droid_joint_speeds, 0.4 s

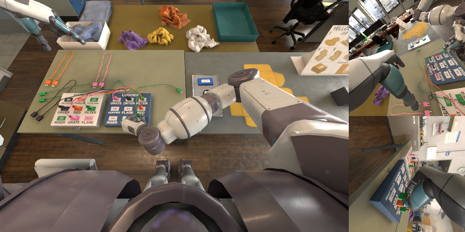R joints 65 14 -115 131 -16 -81 24, 322 202 102, 77 2 -64, 1 100 5, 9, tips 22 37 153, 23 77 155, 9 56 78. L joints 91 81 -79 98 121 -74 -62, 560 467 348, 0 0 -100, -26 97 0, 85, tips 22 14 152, 22 -129 153, 8 -54 93. Torso joints 562. Base. Head 0 69. Camera 92 -1 696, 36 0 -93, 0 -100 0

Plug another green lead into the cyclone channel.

[-0.02, 0.00, -0.03, -0.01, -0.06, -0.01, 0.00, 1.00, 0.000, -0.018, 0.005, -0.002, 0.019, 0.005, 0.000, 0.000, 0.000, 0.00, 0.00, 0.00, 0.01, 0.00, 0.00, 0.00, 0.28, 0.000, 0.000, 0.000, 0.000, 0.000, 0.000, 0.000, 0.000, 0.000, 0.000, 0.000, 0.000, 0.000, 0.00, 0.00]
